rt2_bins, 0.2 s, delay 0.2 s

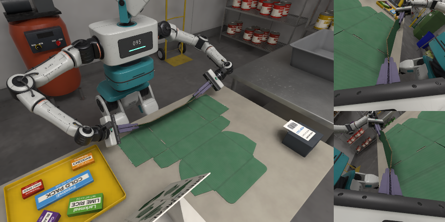R 380 -194 46, -8 90 -43, 73 -25 -64, 2. L 388 220 44, -11 -89 -45, -74 -22 63, 2. Base. Camera 999 -524 734, -58 49 -65, 64 76 1

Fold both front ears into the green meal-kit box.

0 130 128 127 125 149 124 255 129 127 127 131 147 131 255 128 128 128
